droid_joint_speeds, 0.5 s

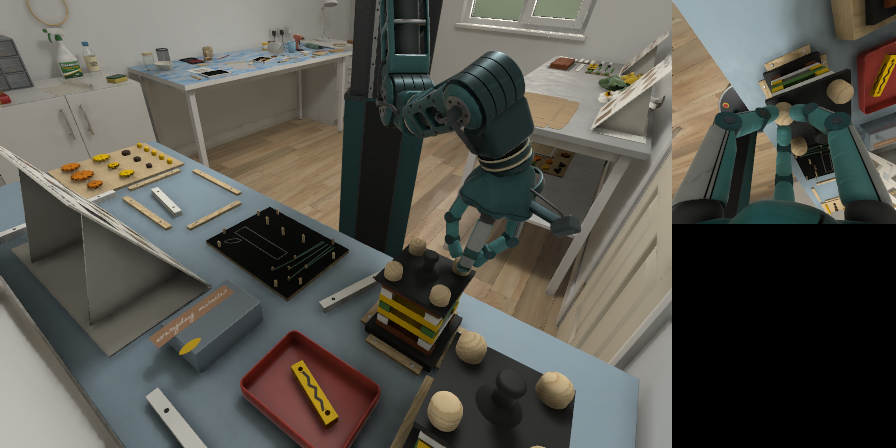R joints -20 24 92 35 -108 110, 468 189 162, 4 -11 -99, 24 -96 12, 17, tips 0 -16 153, 14 8 153, -15 9 153. Torso joints 798. Base. Camera 900 75 501, -80 -16 -58, -23 97 3

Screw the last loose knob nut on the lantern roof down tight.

[-0.23, -0.27, 0.40, -1.02, 0.80, 1.78, 0.99, 0.000, 0.002, -0.003, -0.004, -0.004, -0.003, 0.014, -0.008, -0.004, 0.000, 0.000, 0.000, 0.000]
